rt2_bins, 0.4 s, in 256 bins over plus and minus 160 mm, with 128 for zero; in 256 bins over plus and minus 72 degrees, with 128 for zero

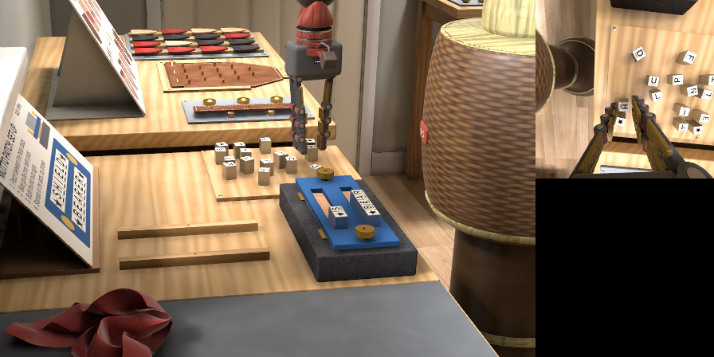R 411 22 40, -1 0 -100, 95 30 -1, 28. Camera 527 1555 555, -2 -93 -36, -100 2 1

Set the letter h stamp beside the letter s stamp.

0 127 128 127 128 128 128 229
